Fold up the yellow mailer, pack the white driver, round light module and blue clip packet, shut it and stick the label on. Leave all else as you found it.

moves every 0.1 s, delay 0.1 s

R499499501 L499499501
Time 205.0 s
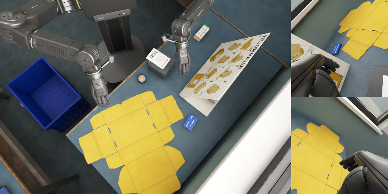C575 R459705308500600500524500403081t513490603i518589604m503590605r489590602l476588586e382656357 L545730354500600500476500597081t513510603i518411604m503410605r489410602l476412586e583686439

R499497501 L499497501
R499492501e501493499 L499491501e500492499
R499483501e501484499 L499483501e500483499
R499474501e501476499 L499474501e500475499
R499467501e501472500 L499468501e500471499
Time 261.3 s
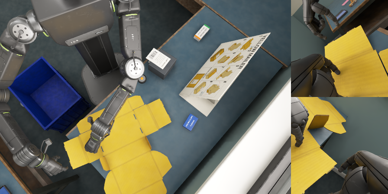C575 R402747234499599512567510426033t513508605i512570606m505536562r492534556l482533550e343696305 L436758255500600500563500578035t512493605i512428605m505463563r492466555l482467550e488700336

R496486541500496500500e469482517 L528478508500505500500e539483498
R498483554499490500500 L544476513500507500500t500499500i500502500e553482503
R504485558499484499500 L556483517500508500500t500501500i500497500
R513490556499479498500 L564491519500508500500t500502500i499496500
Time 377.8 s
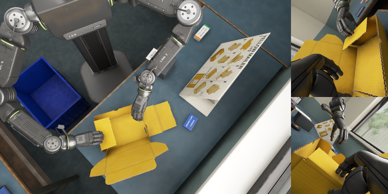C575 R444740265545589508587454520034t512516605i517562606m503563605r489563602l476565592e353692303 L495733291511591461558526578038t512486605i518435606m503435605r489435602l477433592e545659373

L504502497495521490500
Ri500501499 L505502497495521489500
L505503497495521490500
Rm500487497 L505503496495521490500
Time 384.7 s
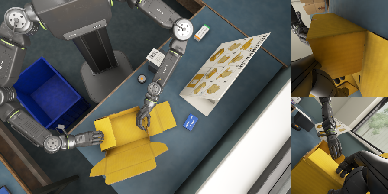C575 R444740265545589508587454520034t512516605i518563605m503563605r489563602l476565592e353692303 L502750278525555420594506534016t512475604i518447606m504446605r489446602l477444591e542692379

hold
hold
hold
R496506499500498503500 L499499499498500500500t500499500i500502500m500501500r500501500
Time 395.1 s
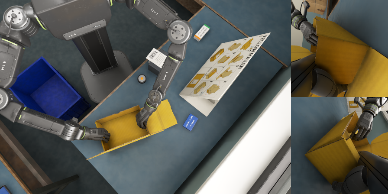C575 R447756264512594467596497527012t512533603i518557604m504558604r490558602l477558592e361681297 L501757281518583447593503536000t513467604i518458605m502458604r489457602l477458591e538673364

Lt511461474m502508496
R501508500
R502505499499498500500
R503503499500497499500
R503503499501497496500 L502505499t510462474i497521489m502509495l501504498
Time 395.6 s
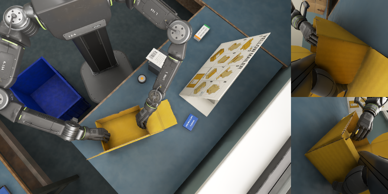C575 R447756264511594467596498527012t512533604i518557604m504558604r489558602l477557592e361681297 L500757281518583446593503536000t513466604i518457606m503457605r489457602l477458591e538673364

R502503499501497494500 L503505499
R501504500501497493500 L503505498m500511494
R501505500501497494500 L503505498m498512492
R500507500501498495500t501511496
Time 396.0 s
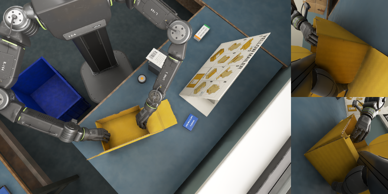C575 R448756264517593469595493530014t512531604i518557604m504558604r489558602l477557592e360684298 L501757281518582446593503536000t514466604i519457606m507457604r489457602l477458591e538674364

R500509500501498496500i500499500
R500511499 Li496520490m501510495r501504498
R500512500i500498500 Lm502509496
R500514499
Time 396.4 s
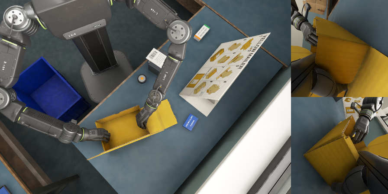C575 R448756264519593470595490531015t512530604i518557604m504558604r489558602l477557592e359686299 L501757281518582446593503536000t514466604i519457606m502457604r489457602l477458591e537674363

hold
R500515499 Lt508463475m499512493
Lm498513492
hold
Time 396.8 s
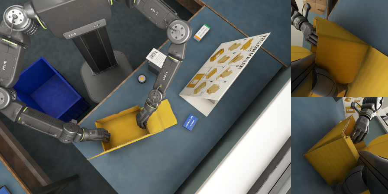C575 R448756264519594470595491531015t512530604i518557604m504558604r489557602l477557592e359687299 L501757281518582446593503536000t514466604i519457606m504457605r489457602l477458591e537674363

Lm501510494
R500515499500498497500
hold
Lm500512493
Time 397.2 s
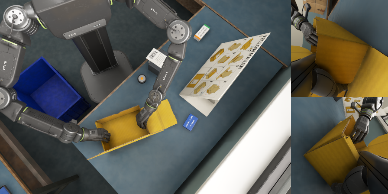C575 R448756264519594470595490530015t512529604i518557604m504558604r489557602l477557592e360687299 L501757281518582446593503536000t514466604i519457606m505457605r489457602l477458591e537674363

hold
R499514499t502510497 Lt506470484i497516493m499510495r501503499l500503499
R500510499t501503499i500499500 L502504498t502489496i499505498m501504498r500501500l500501500
R500506498t500499500i500501500m500501500r500501500l500501500 L502502499t500501500i500499500m502500500r500499500l500499500
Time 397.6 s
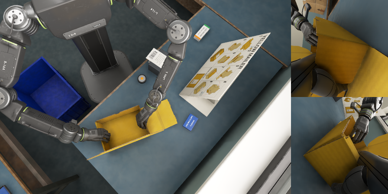C575 R448756264519594471595490531016t512529604i518557604m504558604r489557602l477557592e359687299 L501757281518582446593503536000t513467604i518457606m502457605r489457602l477458591e537674363

R500503498499498498500t500499500i500502500m500502500r500502500l500502500 L501501499t501501500m503498500l500498500
R500500499499499499500t500499500i500502500m500503500r500503500l500503500e500497499 L501500500498499501500t501500499i500497501m501497500r500498500
R504493501t500499500i500502500m500503500r500503500l500503500 L503494502495497499500t501500499i500496501m501497500r500497500l499497500
R508485503501499499500t500493499i500506500m500506500r500505500l500506500 L505489506492495498500t500503499i500491500m501494500r500493500l500495500
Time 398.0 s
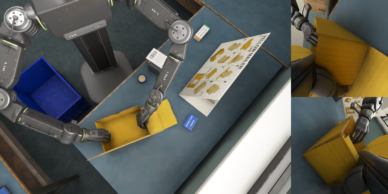C575 R448756263519594470594490531021t512526605i518560605m504560604r489560602l477559592e359687299 L501757281518582446593504536002t513470604i519457606m505455605r489456602l477456591e538674364

R507479504505498496500t500488499i500507500 L502488509489496497500t500509500i500483499m500491500r500492500l499490500
R503476504509496492500t501489499i499507501m500505501r500502500 L499490512489497496500i500487500r500492500l500490500
R499478502511495489500t501492500i499505501 L498494510490499496500t499504501i499494500m498495501
R497481500511495488500t501498500i500502500m500499501r500499500 L498499506492500497500t499499501i499502500l500496500
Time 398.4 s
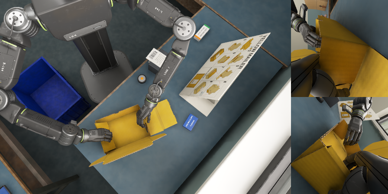C575 R450750264525594477593484533041t512514604i518569605m504567605r489564602l477565592e359685298 L502753283523575438591505540021t513478604i518442606m505447605r489447602l477446591e542676371

R498488499507497490500t501508500i500496500m500498500 L500502501495500498500
R499494500t500511499i500494499l500499500 L501503499496500499500
L502502497496500499500
Rt500510499i500495500m500498500r500499500 L503502495495500499500e498511501
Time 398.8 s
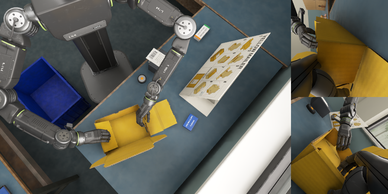C575 R450746264535592485589472535038t513516604i517567605m504566605r489563602l477564592e357689300 L502753284525570434592505540018t512476605i518445606m503445606r489445602l477443591e544680374

Rt501510499i500495500l500499500 L503501494495500498500e497511499
Rt501511498i500494500m500497499r500498500 L503501493496500498500
Rt501511498i500493499m500496499r500498500l500498500
Rr500498500
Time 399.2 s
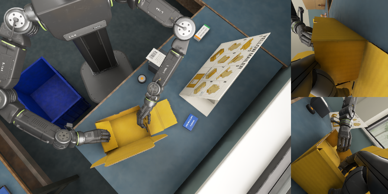C575 R450746264535592485589471535035t512518604i517566605m504564605r489562602l477563592e357689300 L503753281526567431592505540018t512476605i518445606m503445606r489445602l477443591e543682374

hold
Rt501511498
L500501501499500500500
hold
Ri500495500
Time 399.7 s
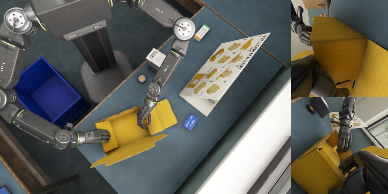C575 R450746264535592485589471535034t512518604i518565605m504564605r489560602l477562592e357689300 L503753281526567430592506540018t512476605i518445606m503445606r489445602l477443591e543683375

Rt501508499i500497500m500499500
Rt501506499i500498500
Rt501504499i500499500 L500500500499500499500
Rt501503499m499500500 L500499500496500498500
Rt501502500i500499500 L500497499493500497500
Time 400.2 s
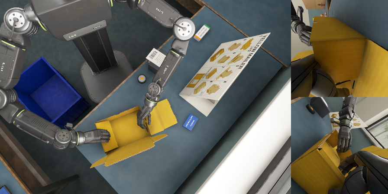C575 R450746264535592485589471535035t513518605i518566605m504564605r489560602l477562592e357689301 L503753281526567430592506540018t512476605i518445606m503445606r489445602l477443591e543683375

Rt501505499i500497499 L500497500493500498500
Rt501509499i500496500m500498500 L501498500
Rt501510498i500495499
hold
